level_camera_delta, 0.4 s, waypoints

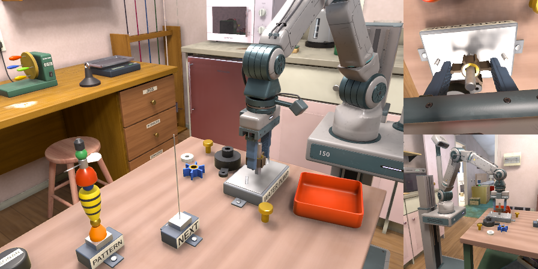R 122 362 660, 0 100 0, -58 0 -81, 56. Base. Camera 1395, -1 41 91, 100 3 0

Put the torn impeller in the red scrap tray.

R507412498500499502490 B500500500
